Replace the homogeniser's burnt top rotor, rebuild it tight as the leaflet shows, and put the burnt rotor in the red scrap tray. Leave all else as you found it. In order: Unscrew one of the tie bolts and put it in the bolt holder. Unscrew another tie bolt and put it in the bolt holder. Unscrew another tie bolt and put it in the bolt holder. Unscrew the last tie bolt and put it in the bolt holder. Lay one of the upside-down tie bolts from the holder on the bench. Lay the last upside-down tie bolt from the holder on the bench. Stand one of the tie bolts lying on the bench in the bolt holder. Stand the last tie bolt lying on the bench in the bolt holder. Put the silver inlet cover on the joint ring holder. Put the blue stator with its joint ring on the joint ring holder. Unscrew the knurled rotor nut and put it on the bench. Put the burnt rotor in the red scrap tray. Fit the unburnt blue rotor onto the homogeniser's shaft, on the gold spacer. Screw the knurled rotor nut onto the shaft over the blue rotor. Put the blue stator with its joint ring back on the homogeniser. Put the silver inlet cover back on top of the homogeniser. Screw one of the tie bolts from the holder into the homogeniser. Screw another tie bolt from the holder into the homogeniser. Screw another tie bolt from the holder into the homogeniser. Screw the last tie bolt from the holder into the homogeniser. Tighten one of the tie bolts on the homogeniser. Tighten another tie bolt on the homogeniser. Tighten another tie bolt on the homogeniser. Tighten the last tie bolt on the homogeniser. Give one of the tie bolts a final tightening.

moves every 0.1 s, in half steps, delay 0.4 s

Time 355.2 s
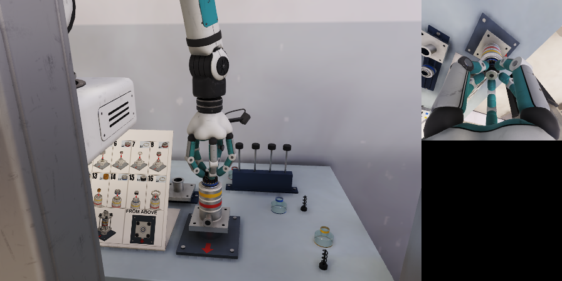C518 R499576431500600500455500411027t500479647i521493646m513518646r487517647l478493646e477418402

R499498497502412501500t500513492i483505489m490486489r511485488l517506489
R499498497502398501500t500513492i483505489m490486489r511485489
R499496497500396500500t500514492i482506489m490484489r512484488l517506489
R499496497500394500500
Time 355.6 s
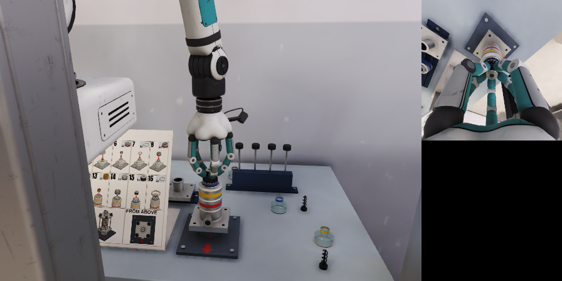C518 R499576431500600500470500404020t500482646i517494646m511515646r490514646l483494646e476418402

R498496499500394500500l518505489
R499496497500394500500
R499496497500394500500
R498496499500394500500
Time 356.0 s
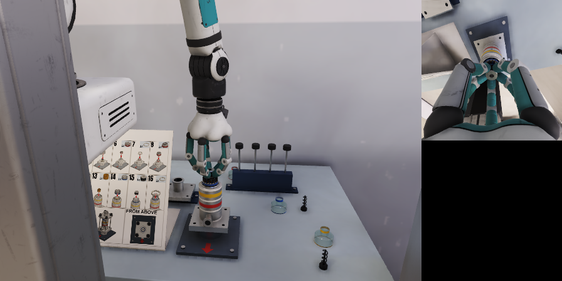C518 R499576431500600500534500406018t500483646i516495645m509514645r490513645l484495645e477418402

R498498499500394500500
R499498497500394500500
R499496497500396500500
R498498499500396500500
